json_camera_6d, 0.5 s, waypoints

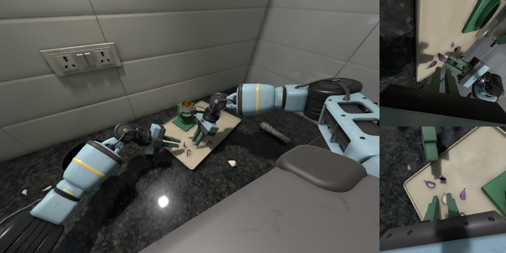R 29 67 608, -44 80 41, -40 -58 71, 20. L -56 72 562, 84 22 50, 33 -93 -16, 12. Base. Head -27 45. Camera 514, 0 -71 -71
{"right": {"position": [0.029, 0.067, 0.608], "rotation": [-0.803, -0.147, -0.577, -0.402, -0.581, 0.708], "gripper": 0.020}, "left": {"position": [-0.056, 0.072, 0.562], "rotation": [-0.432, -0.299, 0.851, 0.334, -0.929, -0.158], "gripper": 0.012}, "base": [0.000, 0.000, 0.000], "head": [-0.473, 0.785]}

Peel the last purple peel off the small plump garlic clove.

{"right": {"position": [0.039, 0.063, 0.609], "rotation": [-0.528, -0.427, -0.734, -0.377, -0.657, 0.653], "gripper": 0.023}, "left": {"position": [-0.056, 0.071, 0.562], "rotation": [-0.432, -0.300, 0.851, 0.334, -0.929, -0.158], "gripper": 0.012}, "base": [0.000, 0.000, 0.000], "head": [-0.473, 0.785]}
